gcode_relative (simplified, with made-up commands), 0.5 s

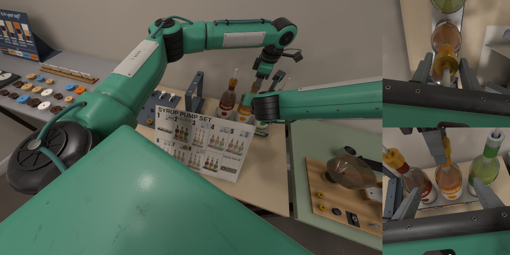R 617 70 290, 77 23 -60, 28 -96 -1, 90. L 705 95 294, 0 -1 -100, -99 -16 0, 45. Base. Head 35 54. Camera 116 43 691, 47 33 -82, 57 -82 0

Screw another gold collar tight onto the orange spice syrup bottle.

T2 G91 G1 X-0.7 Y0.0 Z-0.1 A0.3 B1.0 C61.7 S45.4
